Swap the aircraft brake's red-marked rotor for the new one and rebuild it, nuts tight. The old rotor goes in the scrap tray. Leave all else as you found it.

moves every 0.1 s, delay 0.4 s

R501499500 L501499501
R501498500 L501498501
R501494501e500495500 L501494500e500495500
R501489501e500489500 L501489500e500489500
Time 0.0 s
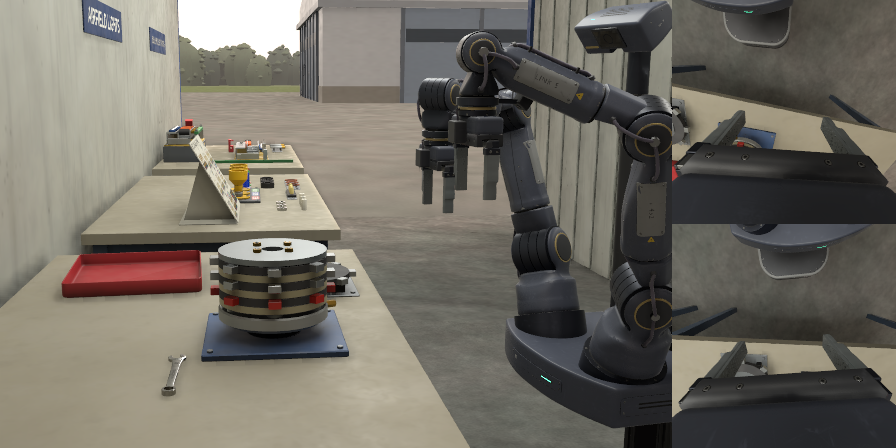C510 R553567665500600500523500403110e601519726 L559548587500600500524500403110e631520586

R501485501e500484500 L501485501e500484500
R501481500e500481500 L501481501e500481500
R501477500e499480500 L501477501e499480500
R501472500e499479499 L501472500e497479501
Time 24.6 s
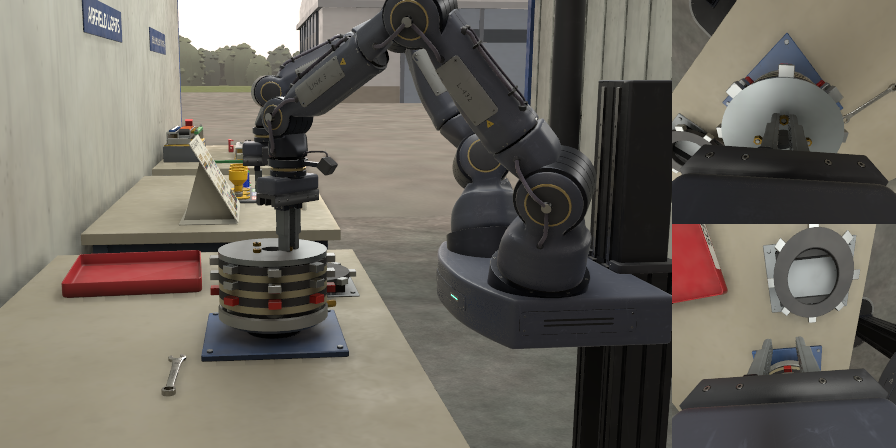C510 R466565669500600500600500510033e535472683 L479575600500600500443500418012e532475557

L502499500500443500500
L502499500500442500500
L502499500500443500500
L502499500500444500500
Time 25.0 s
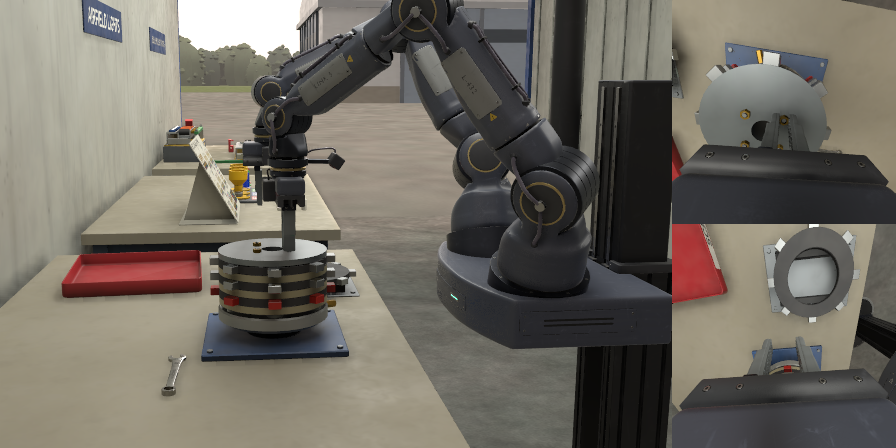C510 R466565669500600500600500510033e535472683 L479575600500600500526500403012e536473565

L502499500500443500500
L502499500500443500500
L502499500500443500500
L501500500500448500510
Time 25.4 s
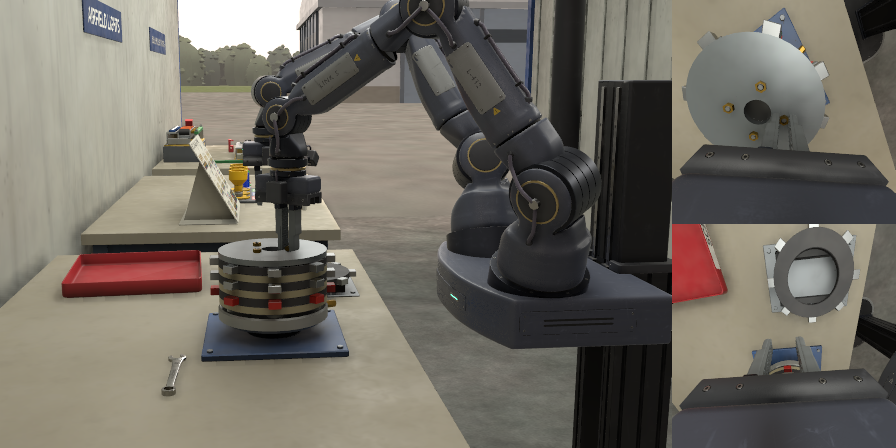C510 R466565669500600500600500510033e535472683 L479575600500600500591500458012e539472573

L501499500500468500507
L501500500500489501500
hold
L501499499500504500500
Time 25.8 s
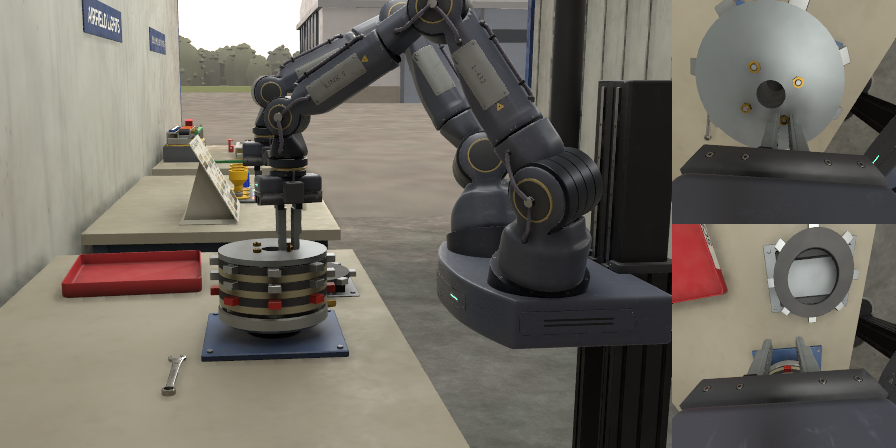C510 R466565669500600500600500510033e535472683 L479575600500600500591500542012e543473582

L501499499500524500500
L501499499500546500500
L501500498500555500500
L501499499500558500500
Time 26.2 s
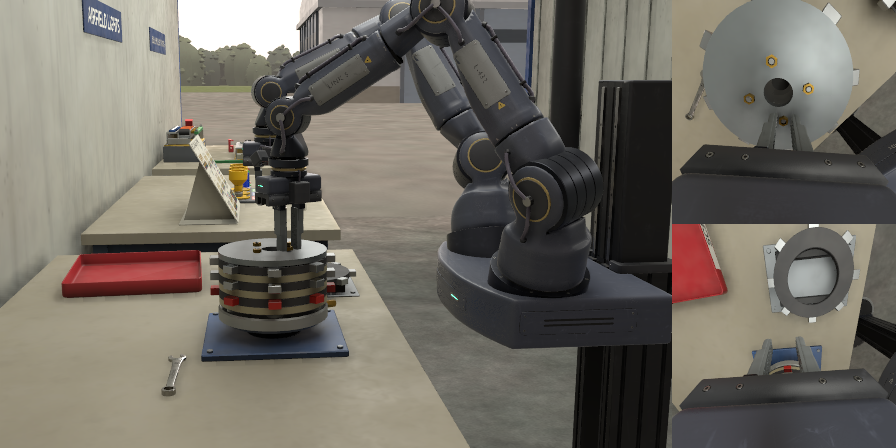C510 R466565669500600499600500510033e535472683 L479575600500600500581500558019e544474585

L502499499500557500500
L501499499500557500500
L501500499500556500500
L501499499500556500500
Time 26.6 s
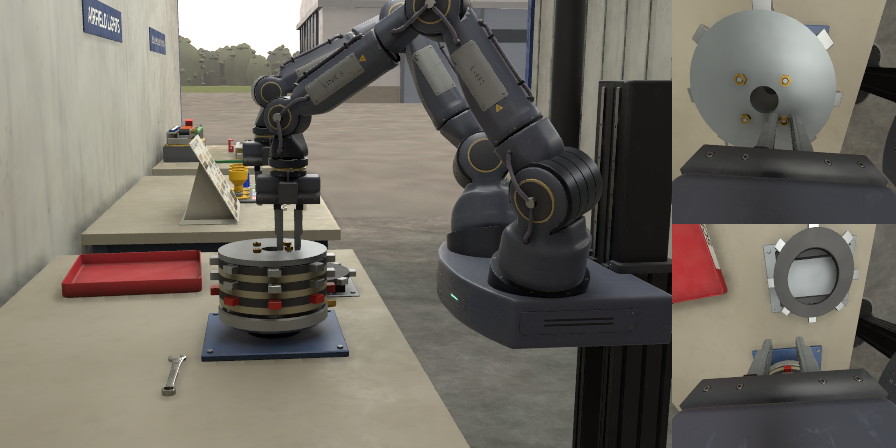C510 R466565669500600499600500510033e535472683 L479575600500600500600500494019e542473579

L501499499500557499500
L501500499500557499500
L501500500501557500500
L502499500501557500500
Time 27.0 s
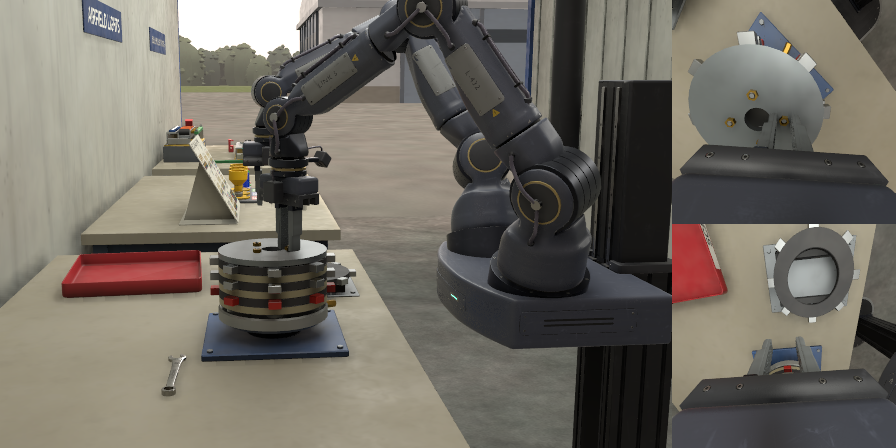C510 R466565669500600499600500510033e535472683 L479575600500600500559500419019e538473570

L502499499500557500500
L501499499500557500500
L501499499500558500500
L501500499500557500500
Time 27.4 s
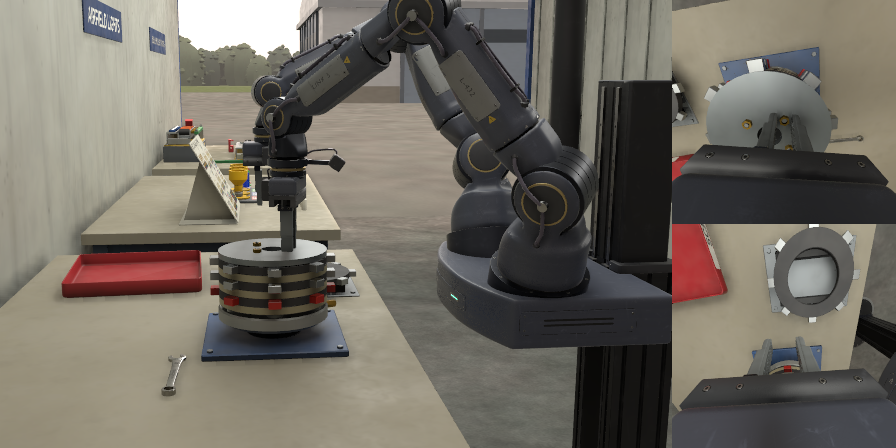C510 R466565669500600499600500510033e535472683 L479575600500600500477500403019e534474562

L501500499500557500500
L501499499500557500500
L501499500500557500500
L501500500501557500500
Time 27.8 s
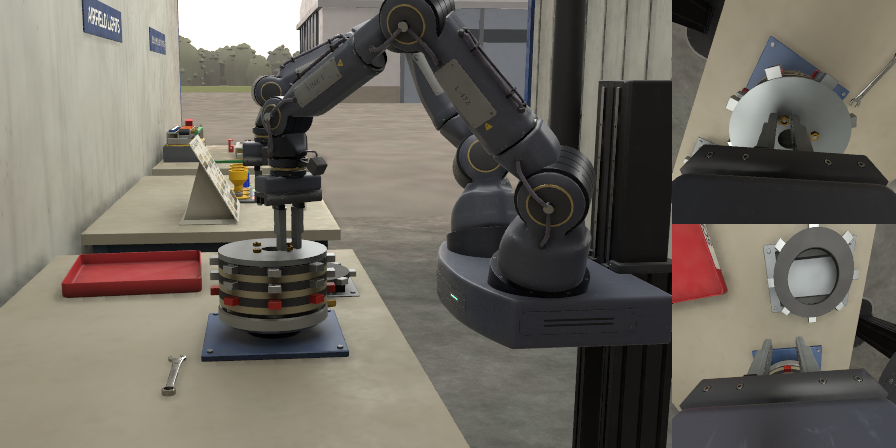C510 R466565669500600499600500510033e535472683 L479575600500600500410500456019e531476555

L501500499501556500500
L501499499500556501500
L501499499500557501500
L502500499500552500490
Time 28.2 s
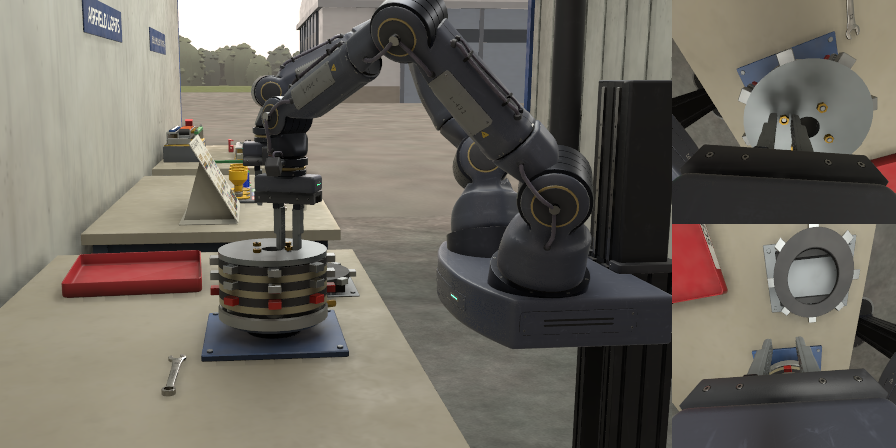C510 R466565669500600499600500510033e535472683 L479575600500600500409501541019e527480549

L501500500500532500500
L501499500500512500500
hold
hold
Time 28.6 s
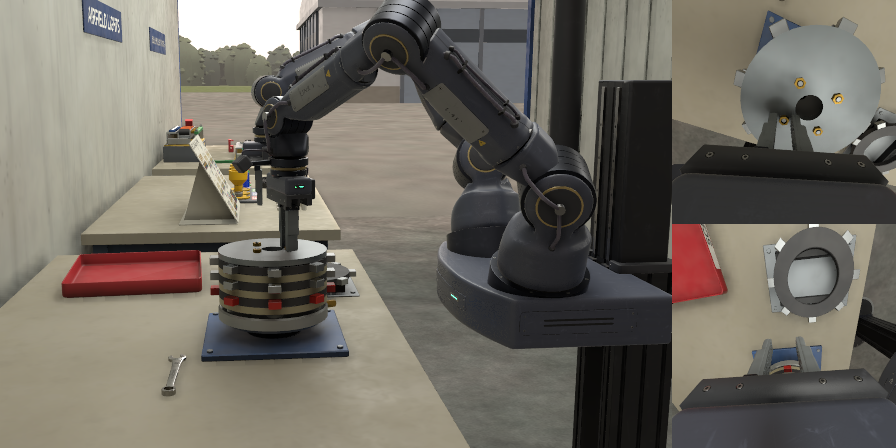C510 R466565669500600500600500510033e535472683 L479575600500600500471500596019e524484543

hold
L501500500500500500495
hold
L501500500500500500504
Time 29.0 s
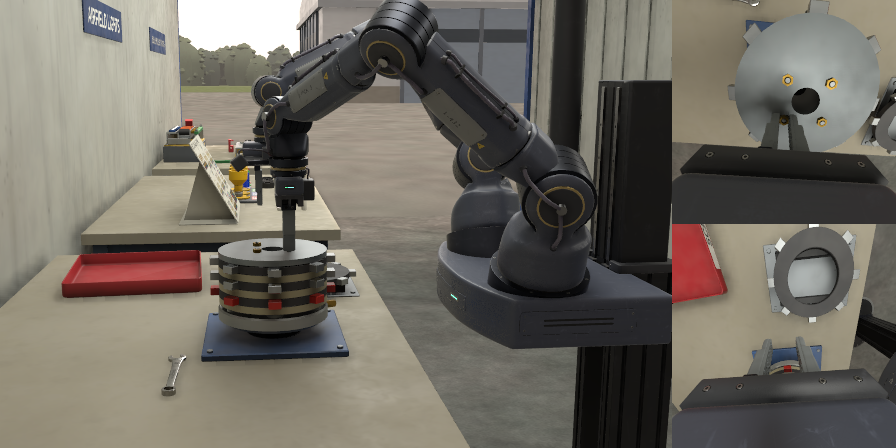C510 R466565669500600500600500510033e535472683 L479575600500600500490500600013e523486542

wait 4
L501500500500475500500
L501500500500451500500
L501500499500444500500
L501500499500443501500
L501500499500442501500
L501500499500443500500
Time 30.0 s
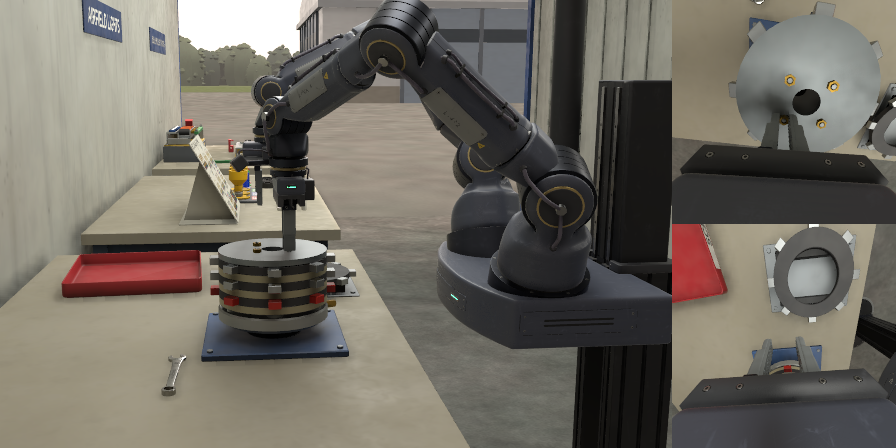C510 R466565669500600500600500510033e535472683 L479575600500600500475500597012e523485543

L501500499500443500500
L502500499500444500500
L502500499500443500500
L502500499500442500500
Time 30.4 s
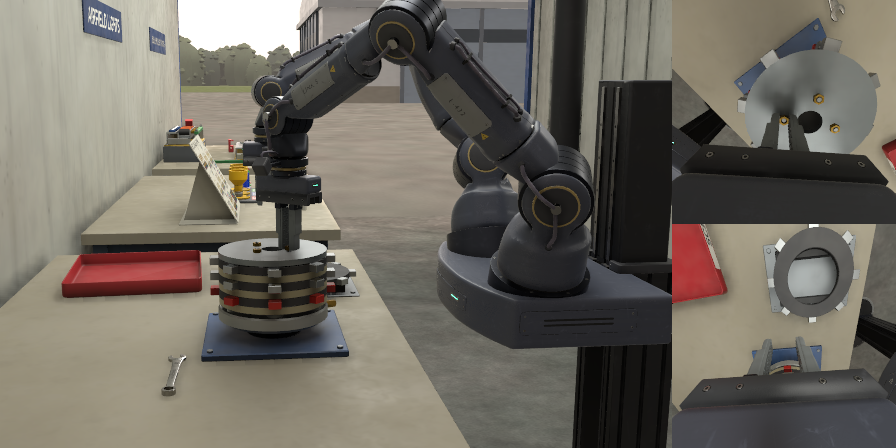C510 R466565669500600500600500510033e535472683 L479575600500600500410500544012e527480548

L502500499500442499500
L502500499500443499500
L502500499500443500500
L502500499500442500500e505497514
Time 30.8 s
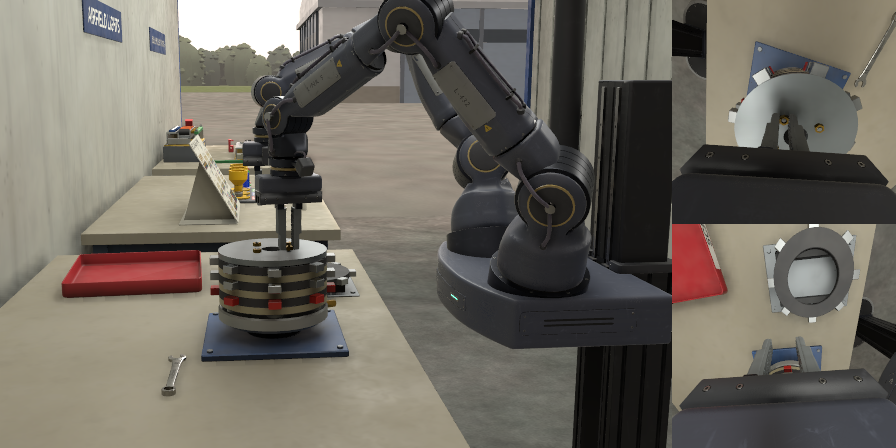C510 R466565669500600500600500510033e535472683 L479574600500600500408500460012e531477554

L502500500500442500500
L502500500500443499500
L502500500500442499500
L502500500500444500500
